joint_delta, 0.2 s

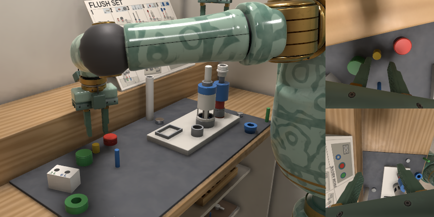R joints 124 20 -115 70 152 -105 138, 560 -147 299, -1 0 -100, -88 -47 1, 68. L joints 88 61 -96 90 113 -92 42, 488 387 74, -1 0 -100, -26 -97 0, 33. Torso joints 353. Base. Camera -264 810 483, 70 -61 -38, -66 -75 1

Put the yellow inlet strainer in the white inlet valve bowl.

L484498502483485520480500 B500500500
